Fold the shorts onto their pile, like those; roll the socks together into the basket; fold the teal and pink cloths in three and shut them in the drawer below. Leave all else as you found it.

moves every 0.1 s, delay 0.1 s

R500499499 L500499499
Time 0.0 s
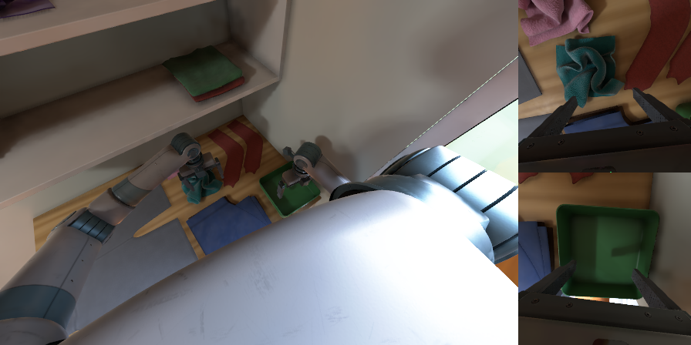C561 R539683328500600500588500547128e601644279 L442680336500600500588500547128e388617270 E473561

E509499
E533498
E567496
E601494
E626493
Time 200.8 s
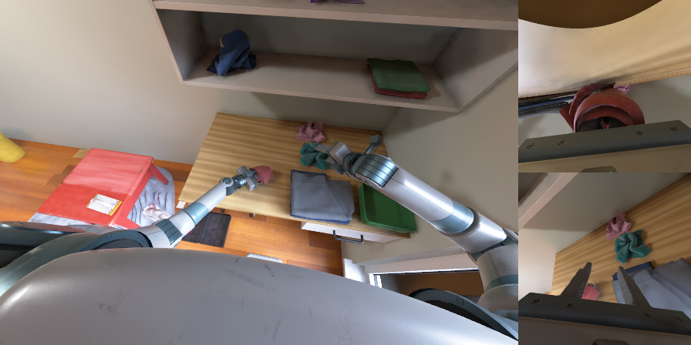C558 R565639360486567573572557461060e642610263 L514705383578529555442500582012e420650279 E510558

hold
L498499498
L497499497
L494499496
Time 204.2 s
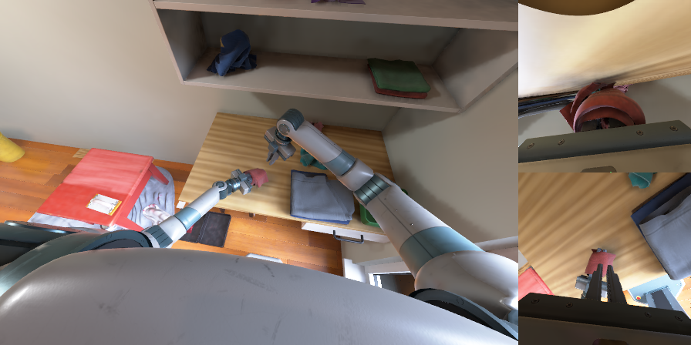C558 R511666367481598509561519423010e588619305 L507704377578529556442500581012e414650273 E510558

R467516502484502503500
R472515500484502503500
R477513499485502502500
R482511498489502502500
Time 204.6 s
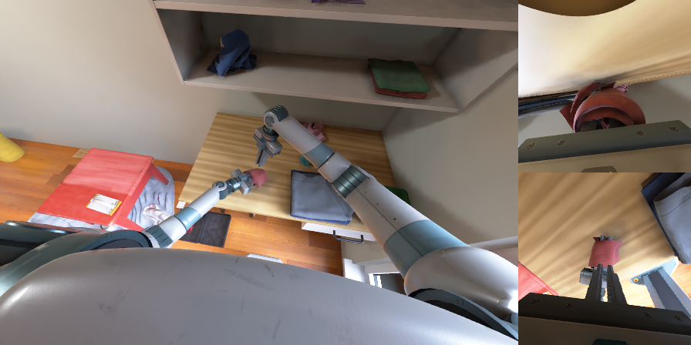C558 R498673368477597487558503419010e569616312 L507704377578529556442500581012e414650273 E510558

R485510498
R488510496
R489509495
R492508495
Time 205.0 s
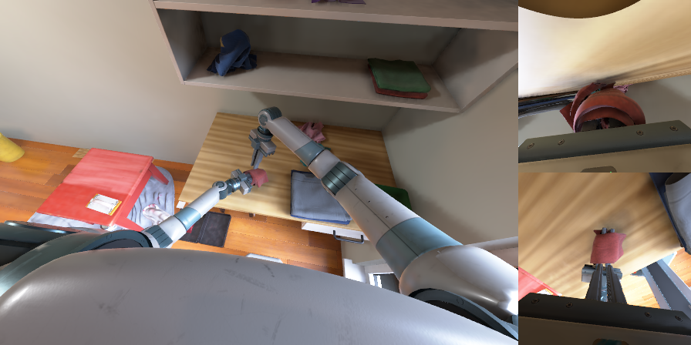C558 R494676367476596483557499418010e564615313 L507704377578529556442500581012e414650273 E510558

R493507496
R496504497
hold
L501499499
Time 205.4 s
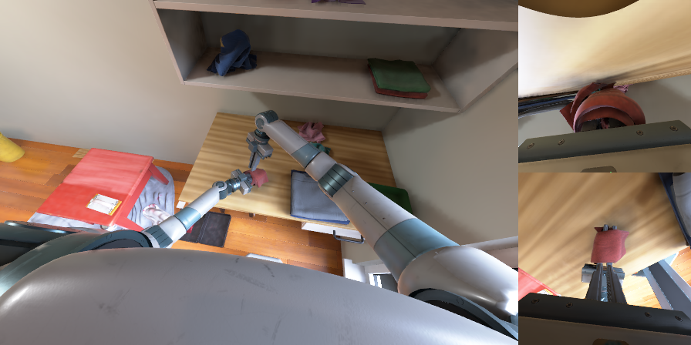C558 R491679366476596483557500418010e562616312 L507704377578529556442500581012e414650273 E510558

hold
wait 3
R502499498
hold
hold
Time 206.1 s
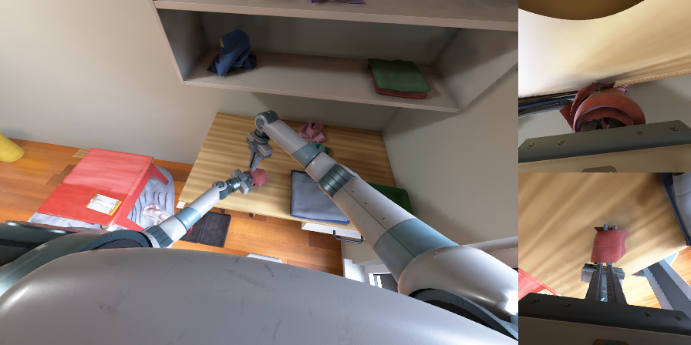C558 R492679366476596483557500418010e562616312 L507704377578529556442500581012e414650273 E510558

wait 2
R500500499
R500502498
R499504498
R499505497
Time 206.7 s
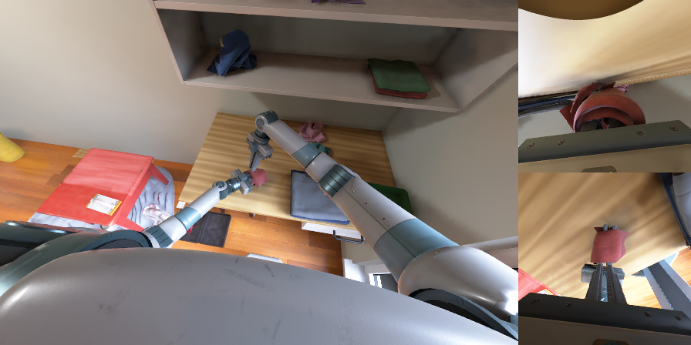C558 R491679366476596483557500418010e562616312 L507704377578529556442500581012e414650273 E510558

R499506497
R499506497
R499506498
R498505498
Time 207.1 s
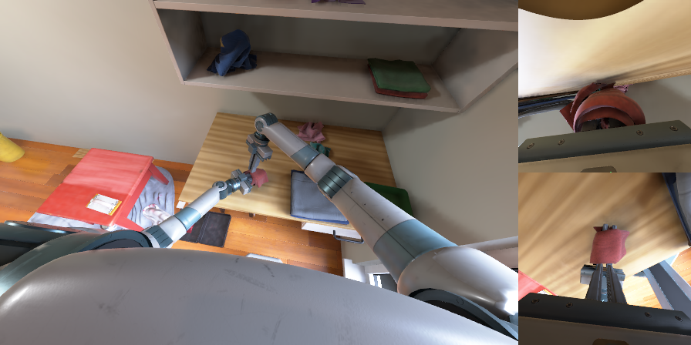C558 R491682366476596483557500418010e561617311 L507704377578529556442500581012e414650273 E510558

R499505498
R499506497
R499506498
R499506497
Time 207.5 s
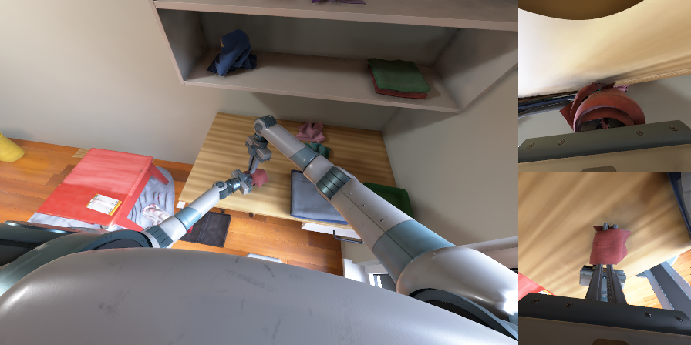C558 R490684365476596483557500418010e560618310 L507704377578529556442500581012e414650273 E510558

R499505498
R499505497
R499505498
R499506497
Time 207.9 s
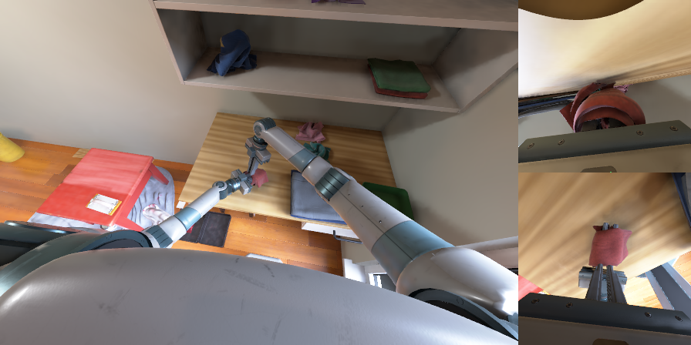C558 R489686365476596483557500418010e559618310 L507704377578529556442500581012e414650273 E510558

R499506497
R499506497
R499506497
R499506497500499500500
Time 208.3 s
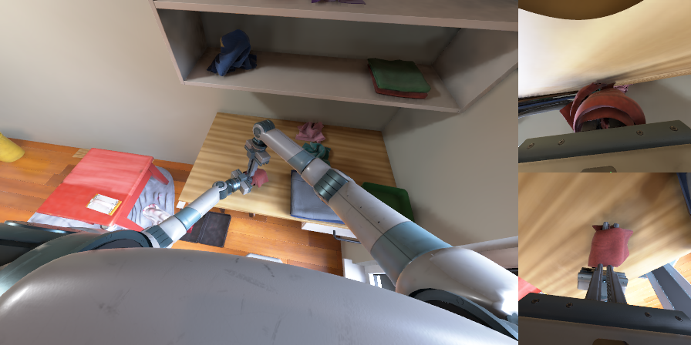C558 R489688364476596483557500418010e558619309 L507704377578529556442500581012e414650273 E510558

R498505497
R498505498
R499505498
R499505498
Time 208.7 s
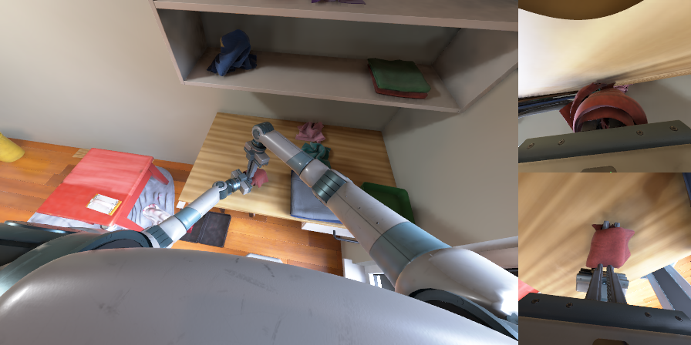C558 R488691364476596483558500419010e557620309 L507704377578529556442500581012e414650273 E510558

R500503498
hold
hold
hold
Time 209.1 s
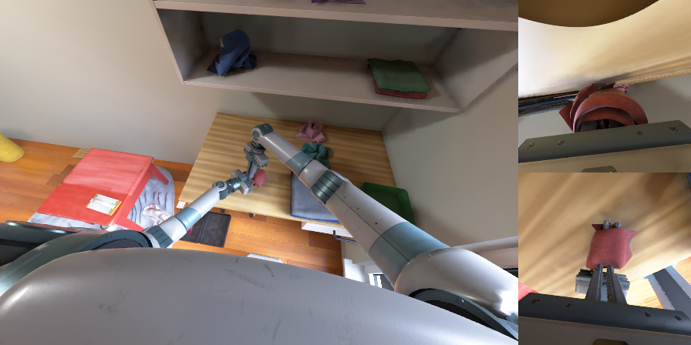C558 R488692364476596483558500419010e556620308 L507704377578529556442500582012e414650273 E510558

R501501499 L498499498
R501502499 L496499496
R501503499 L493499494
R501503499 L492498493
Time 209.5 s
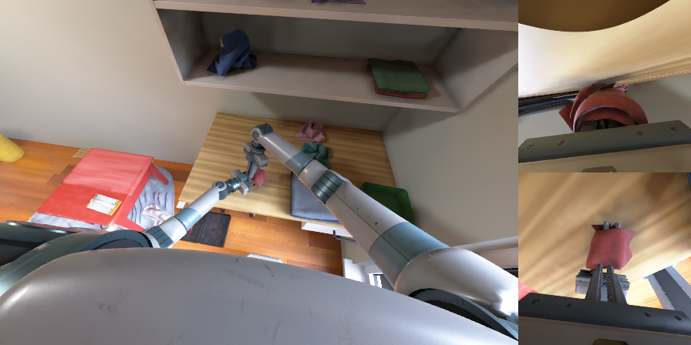C558 R487693364476596483558500419010e556620308 L506705377578529556442500582012e414650272 E510558

R502504499 L491498492
R502504499 L490498492
R503505499 L489499491
R503505499501501500500 L488498490
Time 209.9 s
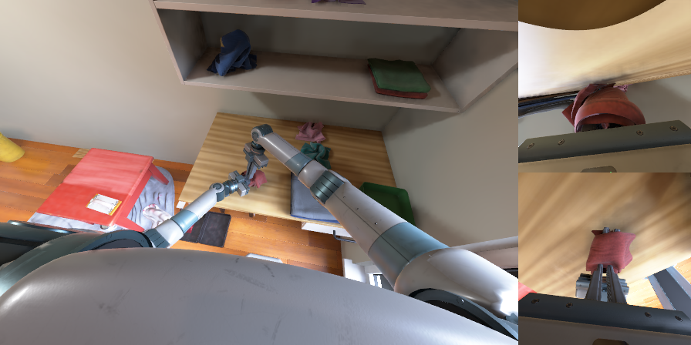C558 R487693364476595483558500419010e556620308 L504705375578529556442500581012e412650270 E510558

R502505499 L488498490
R502505499 L489498491
R502505499 L490498492
R503505499 L490498492
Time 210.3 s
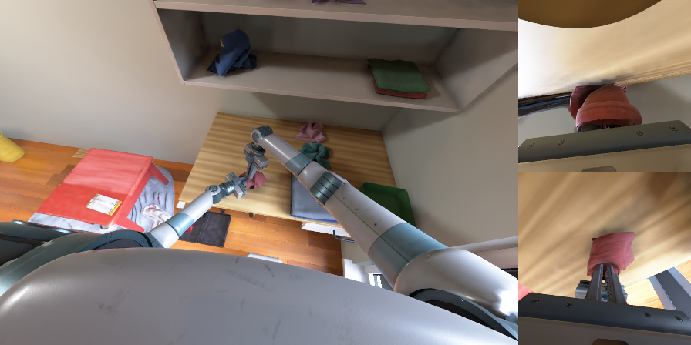C558 R487695364476596483558500418010e556621308 L500705372578529556442500581012e409650267 E510558

R503504499 L491498493
R503504499 L493498494
hold
L498498497
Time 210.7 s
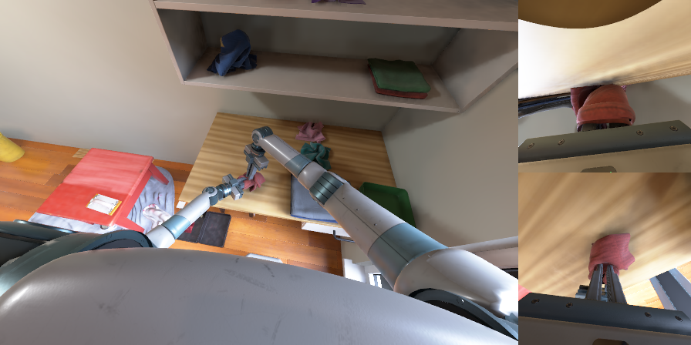C558 R487696364476596483558500418010e555621308 L496705370578529556442499581012e406649265 E510558

hold
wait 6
R503498499
R504494500e503495504
R505489501500500499500
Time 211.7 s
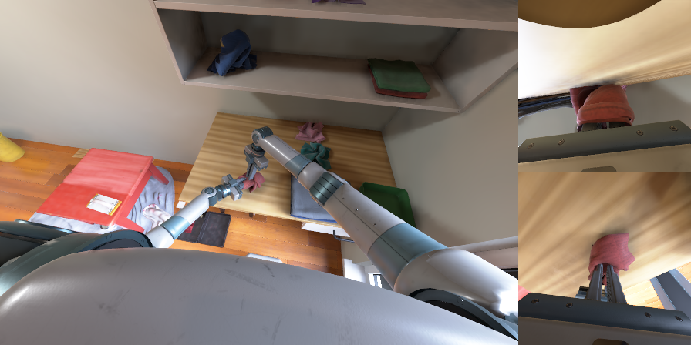C558 R487696364476596483558500418010e555621308 L496705370578529556442500582012e406649264 E510558

R505486501
R505483501
R505482501500499500540
R508480501502498499540
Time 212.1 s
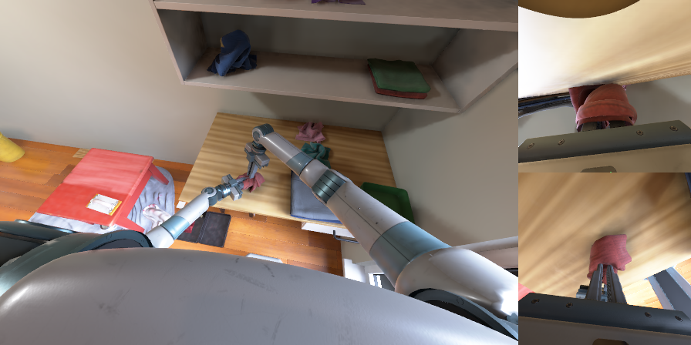C558 R489692364477596483558500418010e557619309 L496705370578529556442500581012e406649264 E510558

R512479501503495498540
R517477501504494497530
R522475501504493497500
R524474501504493497500
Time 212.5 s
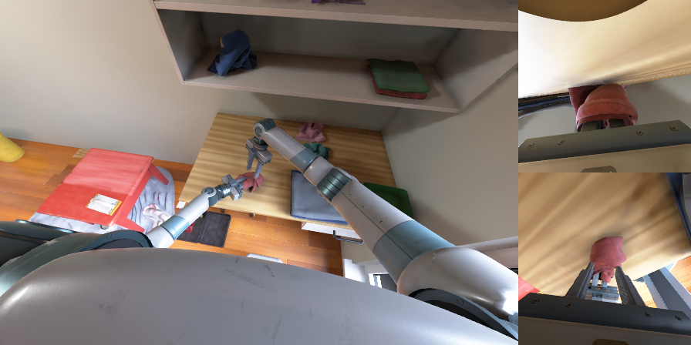C558 R492686365479597485561501421055e562618310 L496705369578529556442500581012e406649264 E510558

R525475500504493497500
R522478499504493497500
R519482499503493497500
R513488500502495498500
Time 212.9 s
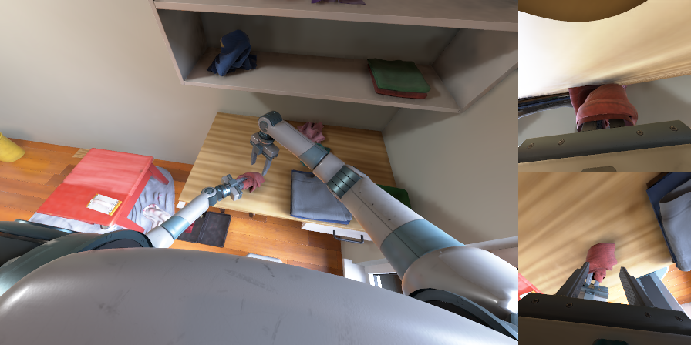C558 R501676366484598489568503427070e571616311 L496705369578529556442500582012e406649264 E510558

hold
hold
hold
hold
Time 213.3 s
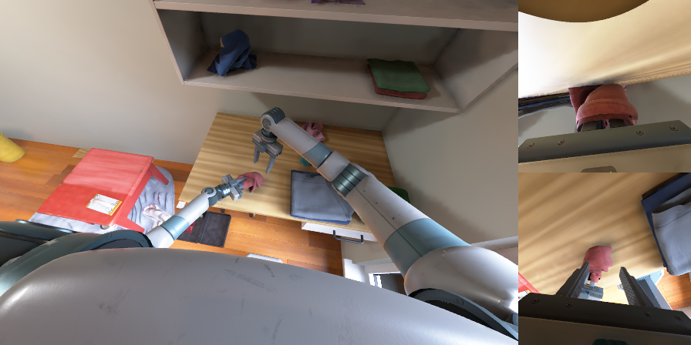C558 R503674366486599490571503430070e572615312 L496705369578529556442500581012e406649264 E510558

hold
R509494497503499497490 L501499499500501500494
R519490496505499495500e516496501 L501499499500501500494
R529485496507498493500
R535483495507498493500
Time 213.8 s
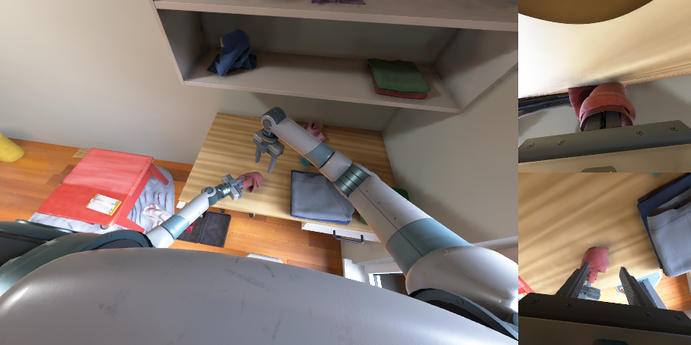C558 R507673366490599494572503430070e574615312 L496705370578529555443500582005e406649264 E510558

R538481494507498492500
R539479494507498492500
R540478494507498492500e533488499
R540478494507499493500e539480502
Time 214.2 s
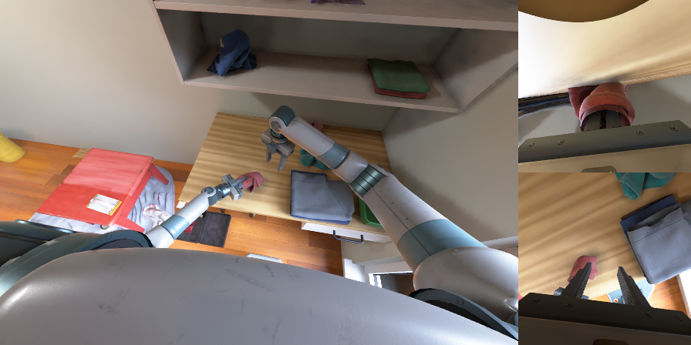C558 R519666364499600503574503432060e584613311 L496705370578529555443500582005e406649265 E510558

R539478495509501496500e543480498 L501497500
R539477496510503499500 L502494501500500499500
R539475496511505502500 L504490502
R541474496512506503500 L506488503
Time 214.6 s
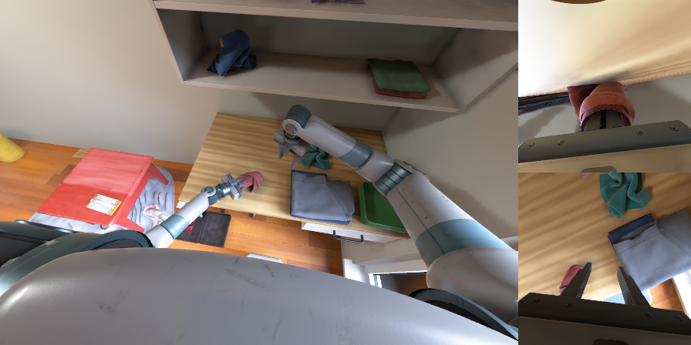C558 R533658363504599514573507432060e599608309 L496704370579529555443500582005e405649265 E510558

R541473496512506503500 L507484505501501499500
R542473496512506503500 L507482507e495495513
R541472497512505503500 L507480508501501498500e494495514
R540473497512506503500 L508480508
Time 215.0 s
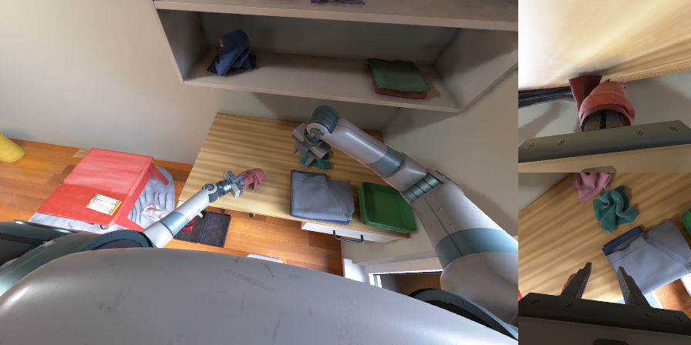C558 R549648362501595530567522429060e618606299 L498698373579527554443500582005e403648269 E510558

R538474498512506503500 L508481507501500498500
R535475498512506503500 L507481507
R530478498512505503500e530492474 L506483505501500499500
R525481499512505502500 L505486504501501499500
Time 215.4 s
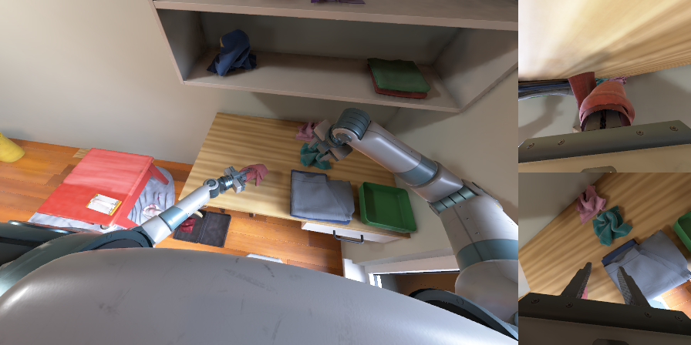C558 R561639362500590544560535428060e630603289 L501691375580525555443501582005e401646273 E510558

R516488499508504501500 L503491502
R507494499504502501500
hold
hold
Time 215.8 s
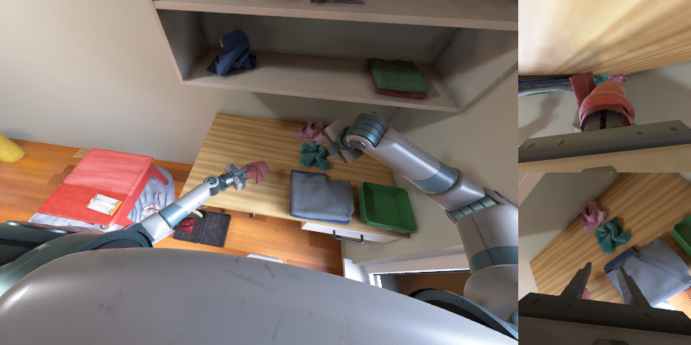C558 R565636362500587550558541429060e634602285 L502689376580525554444500583005e400645274 E510558

hold
hold
hold
hold
R499499499
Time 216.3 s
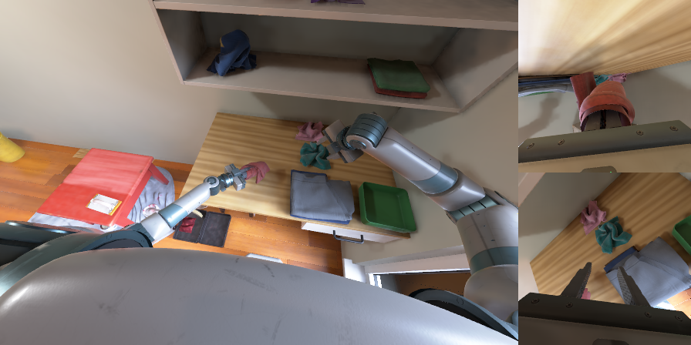C558 R565637362500587550558541429060e634602285 L502689376581525554444500583005e401645274 E510558

hold
hold
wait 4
L503493500507501503500
L507486501513503505500
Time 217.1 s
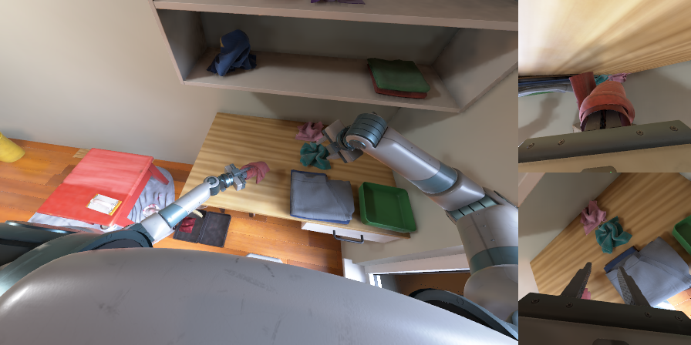C558 R565637362500587550558541429060e634602285 L502689376581525554444500583005e401645274 E510558

L511479502517505507500
L513475502518505507500
L514472503519505508500
L516470503519505508500
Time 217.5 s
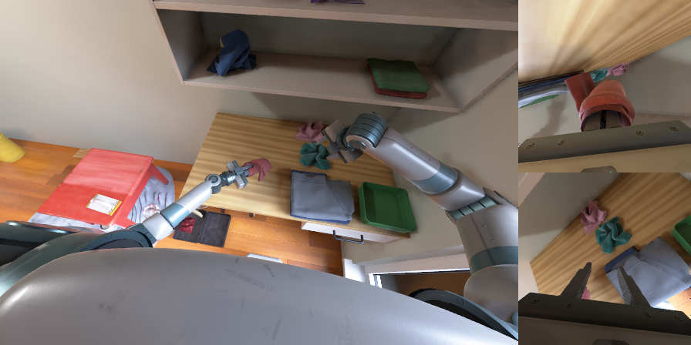C558 R565637362500587550558541429060e634602285 L506681377582520554450476583005e402646274 E510558

L517468503519505508500
L518467503519505508500
L518466503519505507500
L518465503518505508500
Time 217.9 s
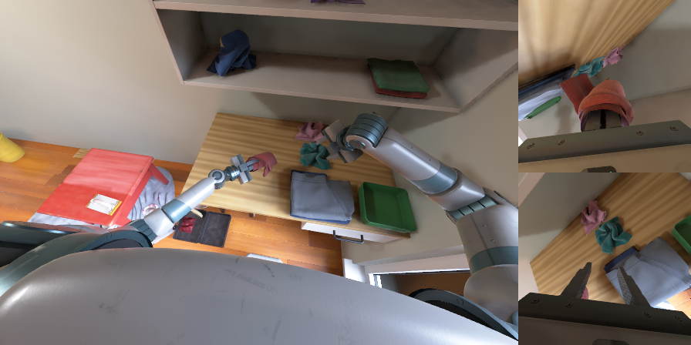C558 R565637362500587550558541429060e634602285 L511672379583516554457456579005e402645277 E510558

L518465503518505508500
L517465504519505508500e496488526
L517467503519505507500
L517468502519505507500
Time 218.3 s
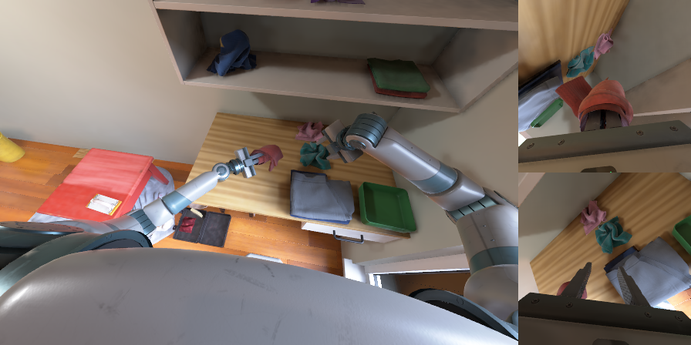C558 R565637362500587550558541429060e634602285 L518661380584513552467436569005e401642285 E510558

L516470501518505508500
L515472502518505508500
L513475501518505508500
L511479501518505507500
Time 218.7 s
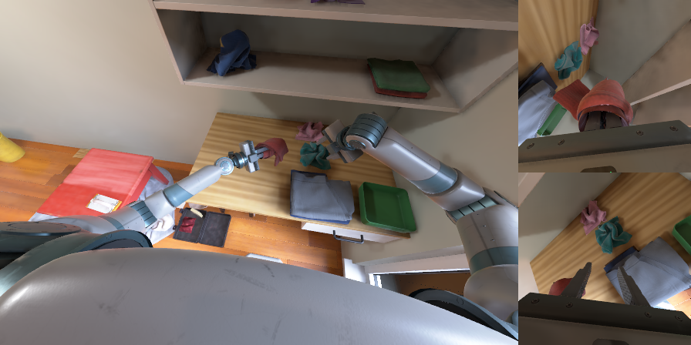C558 R565637362500587550558541429060e634602285 L523651381586510549478419555005e401639291 E510558

L507486499513504505500
hold
hold
hold
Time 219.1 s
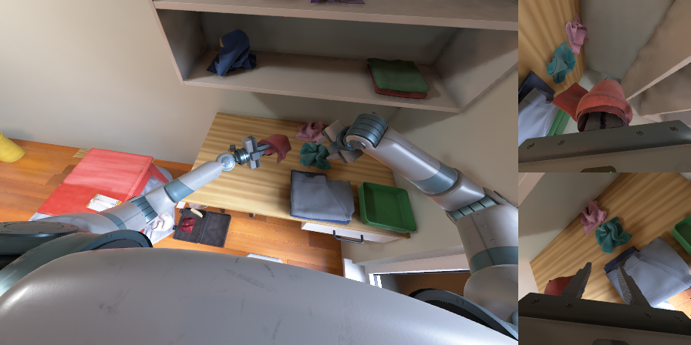C558 R565637362500587550558541429060e634602285 L526647381588508547485411543005e401637295 E510558

hold
L500498499
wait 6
Le498495506
Le491486516
Le486479524
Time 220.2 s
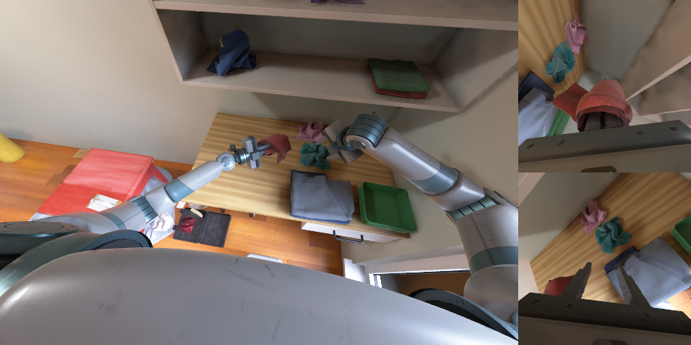C558 R565637362500587550558541429060e634602285 L526647381588508547485411544005e401637295 E510558

Le487479524
hold
hold
hold
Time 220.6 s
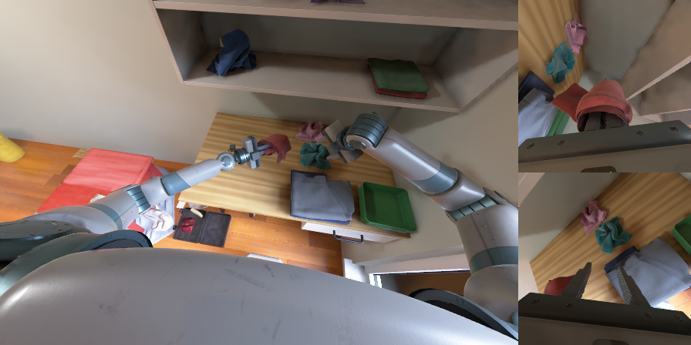C558 R565636362500587550558541429060e634602285 L526647382588508547485411543005e396630302 E510558

L500498498e500494506
Le499493507
hold
hold
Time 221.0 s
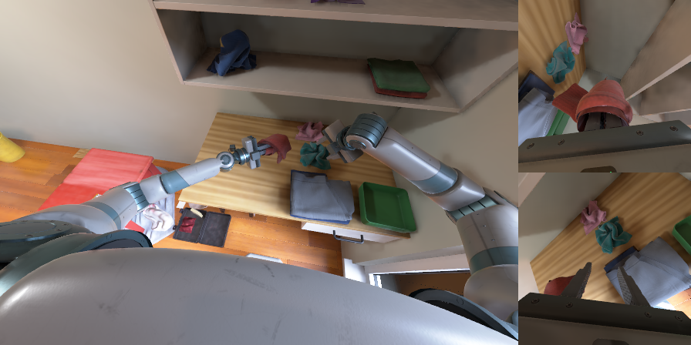C558 R565636362500587550558541429060e634602285 L526646382588508547485411543005e396629304 E510558

hold
hold
hold
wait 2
L500499499513501507500
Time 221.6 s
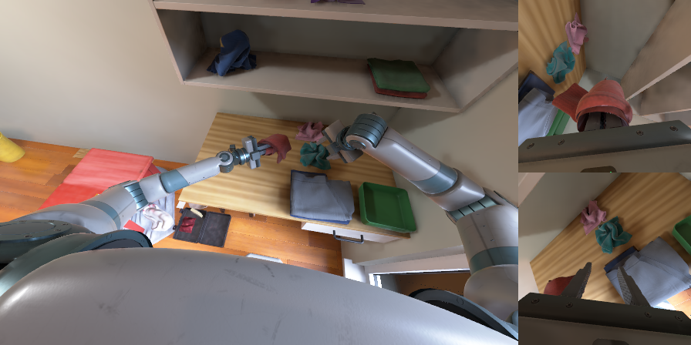C558 R565637362500587550558541429060e634602285 L526646382588508547485411544005e395628304 E510558

L500499499526502513500
L500499499535503519500
L500499498537503520500
L499498499538504520500
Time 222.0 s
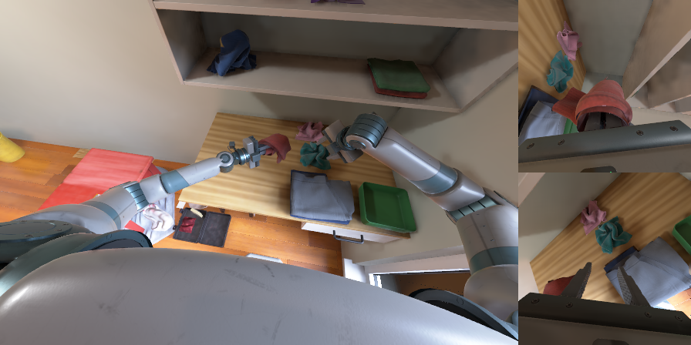C558 R565637362500587550558541429060e634602285 L526647381588508547497402522005e396629304 E510558

L499499499538504520500
L500499499538504520500
L500498499538503520500e508511490
L501499498538503520500e509513488
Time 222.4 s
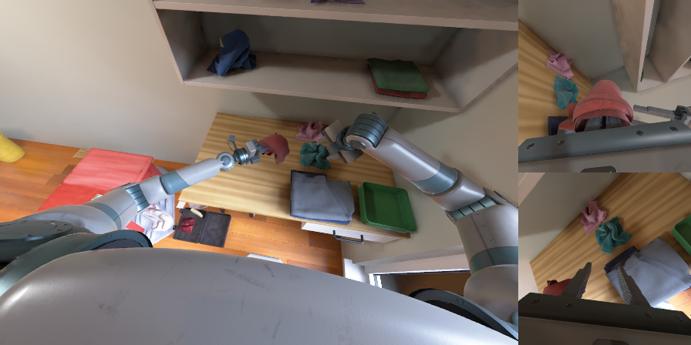C558 R565637362500587550558541429060e634602285 L525647382588508547522405476005e396630303 E510558

L500499498538503520500e509512488
L500498499538503520500e508509491
L500498499538504519500e508509492
L500499499538504520500e507508494
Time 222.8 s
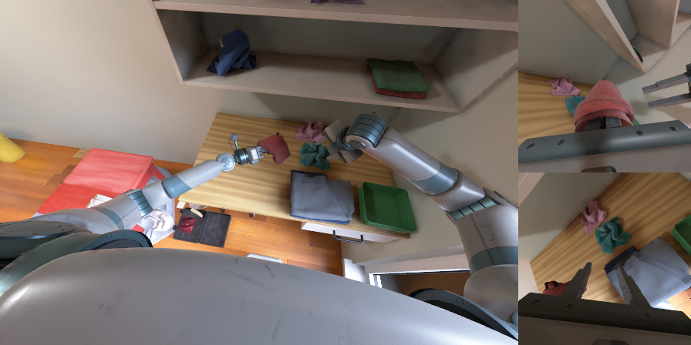C558 R565637362500587550558541429060e634602285 L525647382588508547540434437005e398634299 E510558

L500499499538504520500
L500498499538503520500
L500498499538503520500
L500498498538503520500e502501499
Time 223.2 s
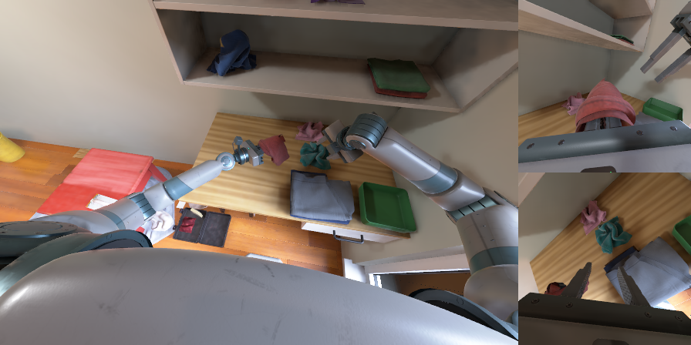C558 R565637362500587550558541429060e634602285 L526647382588508547547485413005e400635297 E510558

L499498499538503520500
L500499498538504520500e503502498
L500499499538504520500
L500499499538504520500
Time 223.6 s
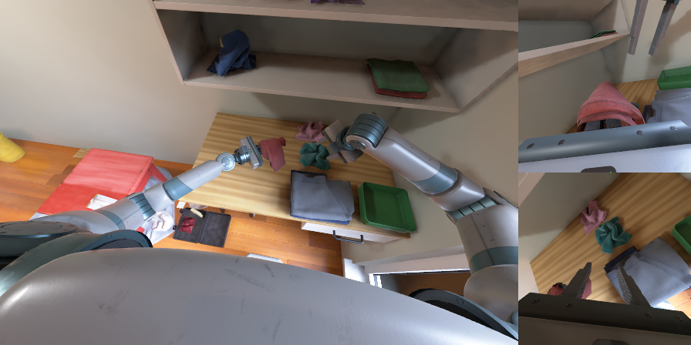C558 R565637362500587550558541429060e634602285 L525647382588508547543530415005e400635297 E510558

L500498499536503518500
L500498499526502513500
hold
hold
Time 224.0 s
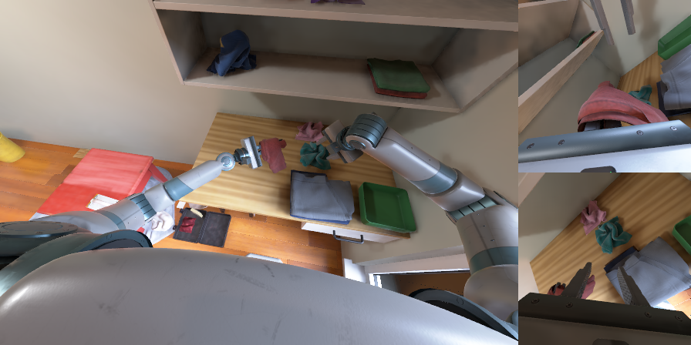C558 R565637362500587550558541429060e634602285 L526647382588508547528570435005e400636296 E510558

hold
hold
hold
hold
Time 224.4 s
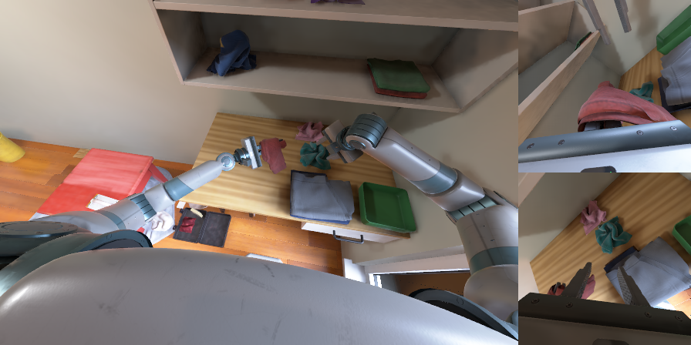C558 R565637362500587550558541429060e634602285 L526647382588508547527573437005e400636296 E510558

hold
hold
hold
hold
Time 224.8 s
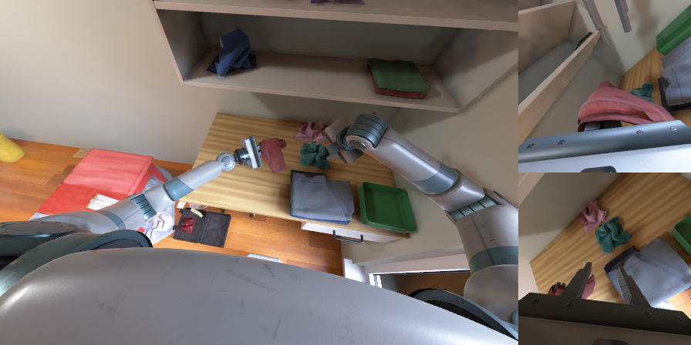C558 R565637362500587550558541429060e634602285 L526647382588508547527573437005e400636296 E510558

hold
hold
hold
hold
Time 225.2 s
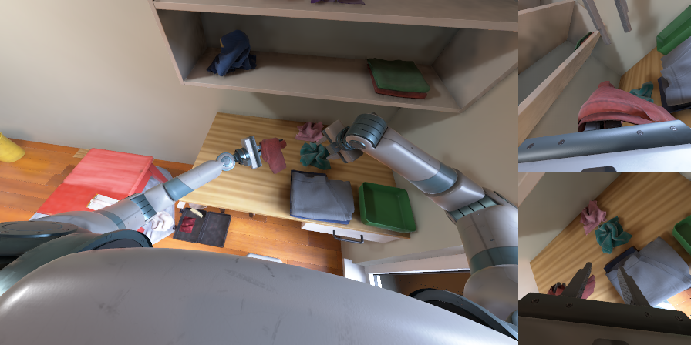C558 R565637362500587550558541429060e634602285 L526647382588508547527573437005e400636296 E510558

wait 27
L499500499501500501500
L499500500
L498501501502500502500e499496506
L499500502e497493510
L498500502502500502500e495490513
L499500502502500502500e494489514
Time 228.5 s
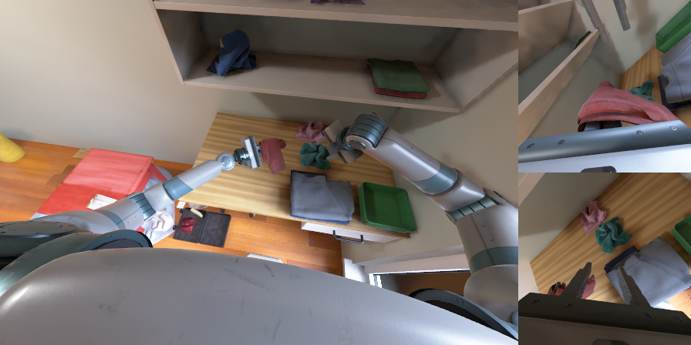C558 R565637362500587550558541429060e634602285 L525647382588509547526574438005e400635298 E510558

L498500502502500502500e493487515
L499499502502500502500e494485518
L499499501502500502500e493482519
L499499500502500502500e493481520
